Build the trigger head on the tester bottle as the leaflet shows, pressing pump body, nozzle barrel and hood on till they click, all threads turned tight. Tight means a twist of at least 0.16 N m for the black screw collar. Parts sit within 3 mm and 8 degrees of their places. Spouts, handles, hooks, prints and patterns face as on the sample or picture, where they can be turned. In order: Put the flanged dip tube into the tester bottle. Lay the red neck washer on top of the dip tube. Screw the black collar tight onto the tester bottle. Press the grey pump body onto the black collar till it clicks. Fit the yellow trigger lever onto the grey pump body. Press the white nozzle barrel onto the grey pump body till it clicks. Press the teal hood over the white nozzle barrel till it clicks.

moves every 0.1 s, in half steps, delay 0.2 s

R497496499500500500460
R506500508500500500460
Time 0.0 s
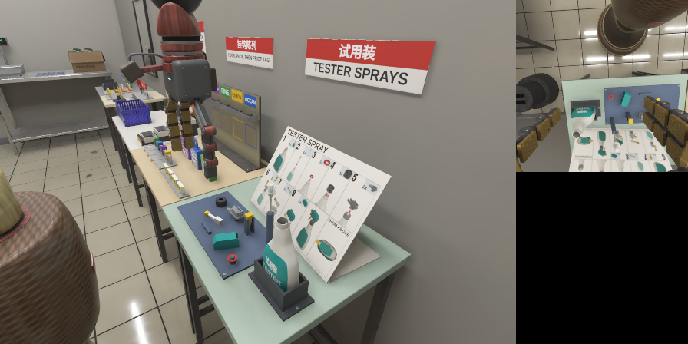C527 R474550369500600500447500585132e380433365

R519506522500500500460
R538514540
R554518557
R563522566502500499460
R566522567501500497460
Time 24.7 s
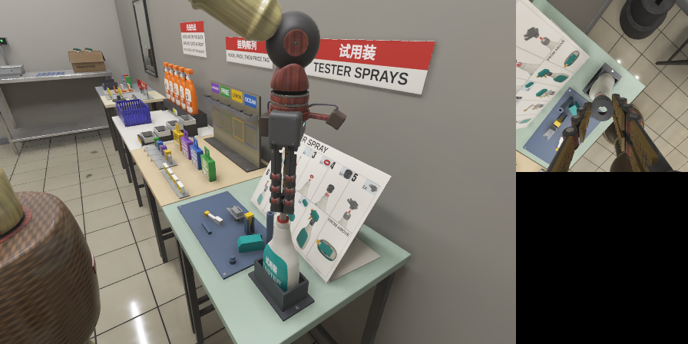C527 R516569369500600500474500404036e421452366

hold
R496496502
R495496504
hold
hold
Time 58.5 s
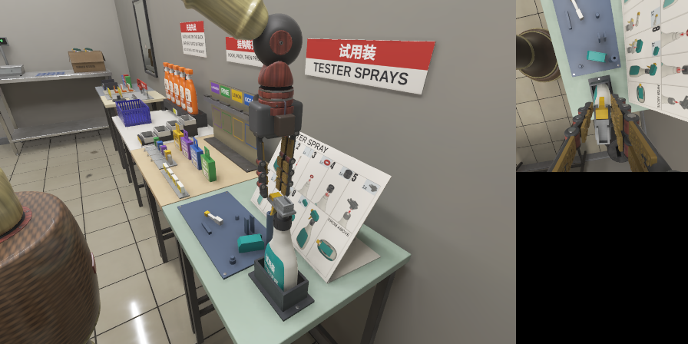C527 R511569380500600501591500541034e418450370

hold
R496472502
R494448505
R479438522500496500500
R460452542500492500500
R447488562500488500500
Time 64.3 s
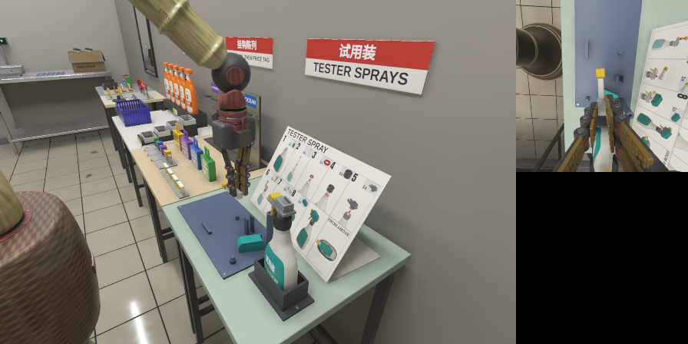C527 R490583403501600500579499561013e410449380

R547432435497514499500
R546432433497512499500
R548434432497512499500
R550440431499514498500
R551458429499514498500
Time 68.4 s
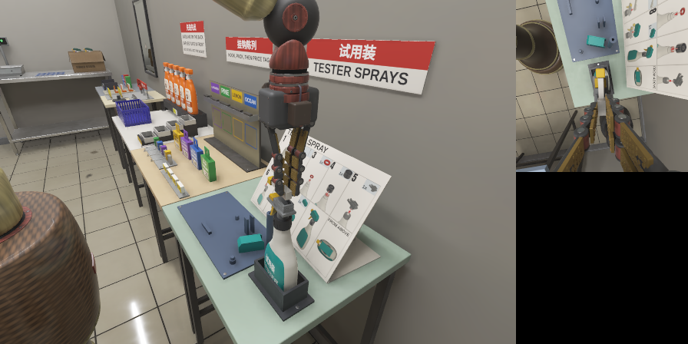C527 R516562368501600498591500541013e418450366

R496500502
R496502500
R496506500
R496510500
R496514502
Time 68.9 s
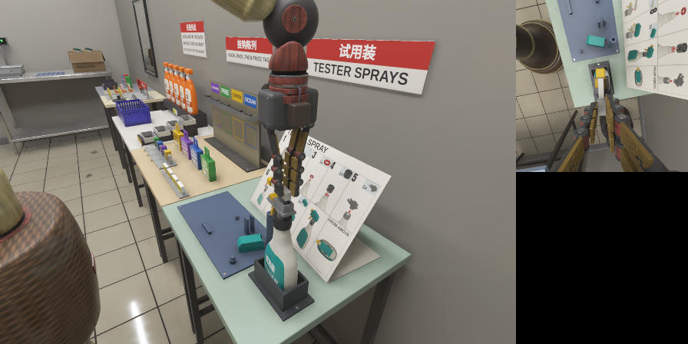C527 R516562368501600498591500541013e418450366

R496512502
R496506502
hold
hold
R496504500
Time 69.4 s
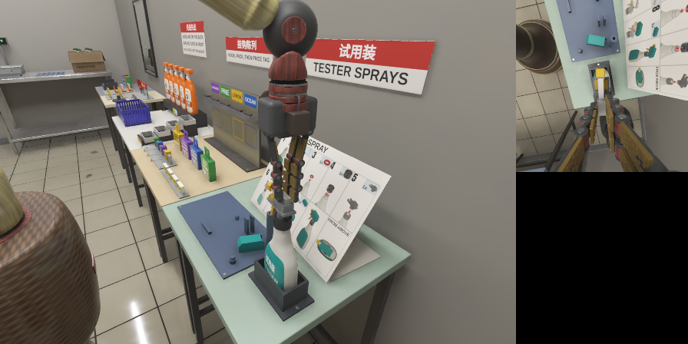C527 R516565368501600498591500541013e419451366

R496512500
R494518501
R491524500
R491528500
R492530501
hold
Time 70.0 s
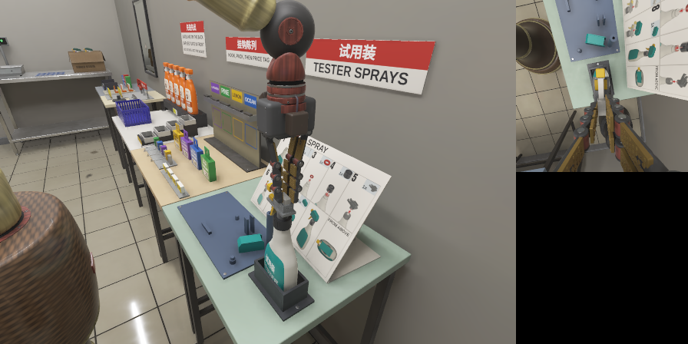C527 R516566368502600498591499541013e420451366

R491532500
hold
hold
R491522500
R494512501
R496504500
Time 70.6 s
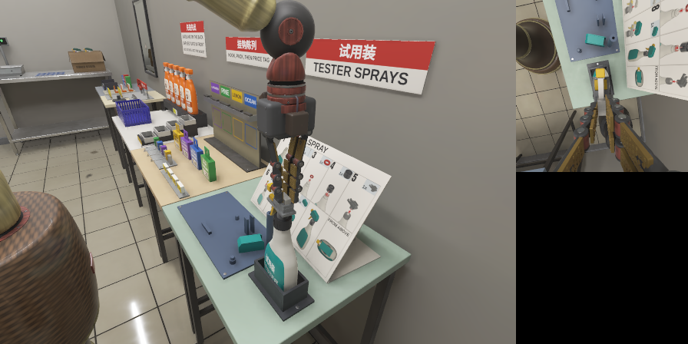C527 R516566368502600498591499541013e420451366

R496498500501500502515
R496496500
hold
R494494501
hold
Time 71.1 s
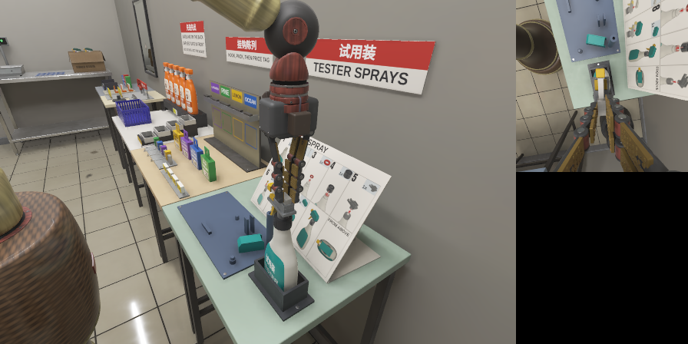C527 R516566368501600498591500541013e420451366

hold
hold
hold
hold
R496472500
R494446505500496500522
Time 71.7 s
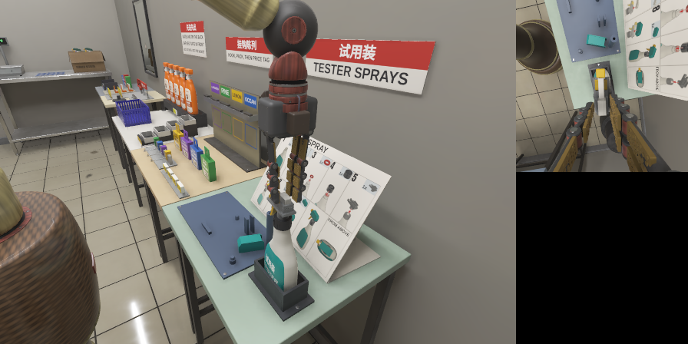C527 R516566368501600498591500541028e420451366

R479428527500484500500
R462436552500468500500
R450470573501452502500
R447516581501442502500
R455562566501438502500
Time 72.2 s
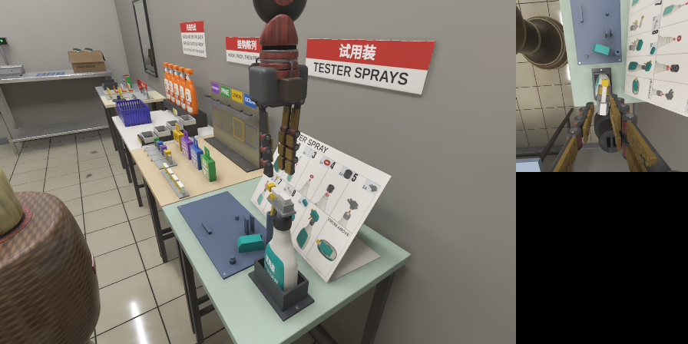C527 R511552376502600498583500556028e413446368

R467588548501440502500
R474602536501442502500
R477604532501442502500
R475602531503442501500
R475602531503444501500
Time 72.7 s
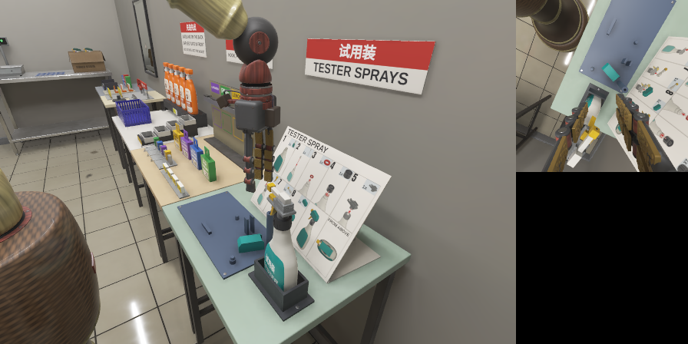C527 R502573391500600499541501591050e412447374

R475602531502444499500
R477602532502446499500
R481602526502456499500
R486596517502468499500
R493574510502482499500
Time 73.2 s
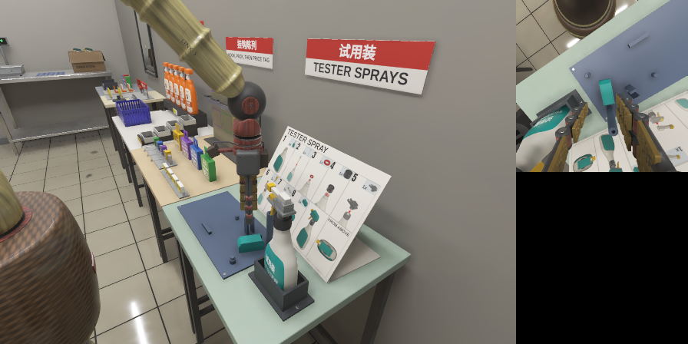C527 R496601399499600500491500600050e421457380

R496548502
R497520499
R497502497499500498500
R497496499
hold
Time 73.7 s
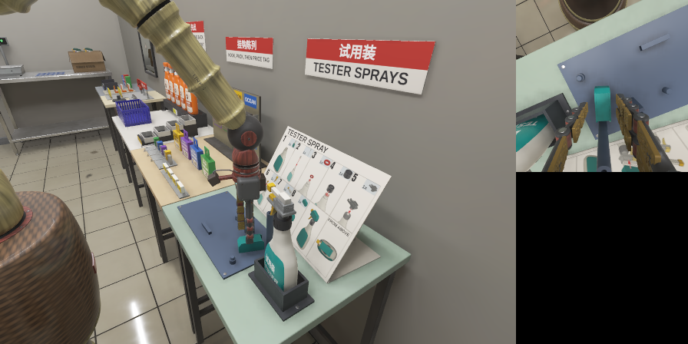C527 R495616401500600501479499598050e429466383

hold
hold
hold
R499496498
hold
hold
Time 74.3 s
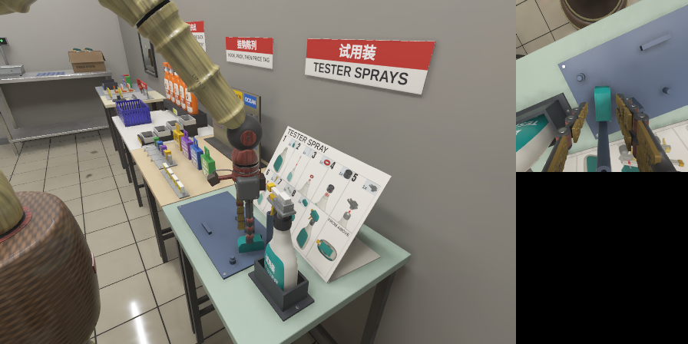C527 R495616401500600500479500598050e429466383

R498498501
hold
R496508502
R496524502
R496536502
R498536501
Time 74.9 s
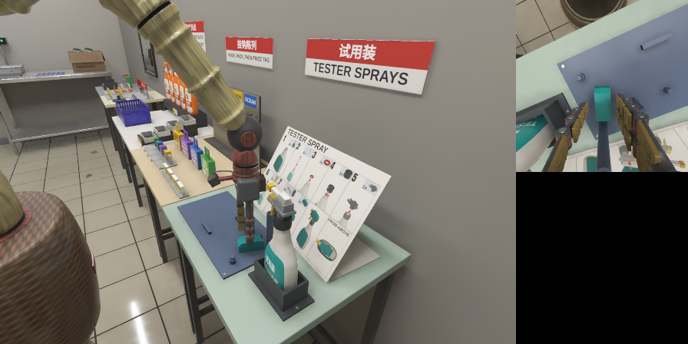C527 R495618401500600500479500598050e429467383

R498526501502500499470
R497512499
hold
R497498499
hold
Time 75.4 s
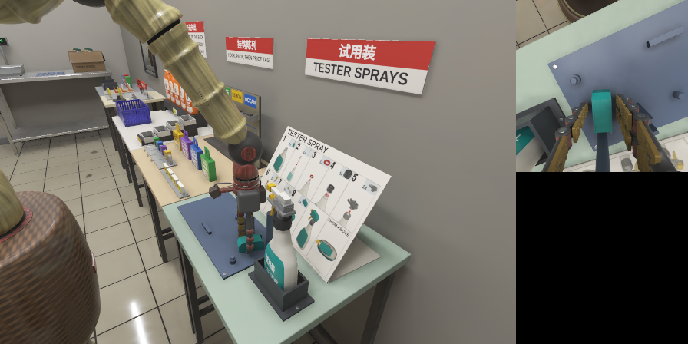C527 R495626401500600501479499598050e433472384

hold
hold
hold
hold
R496470500
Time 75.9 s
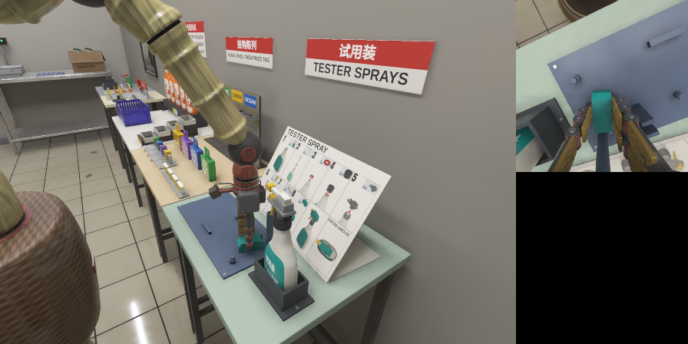C527 R495626401500600501479499598030e433472384

R495440498
R493408499
R486392498498498501500
R487382495498490501500
R490382493498478501500
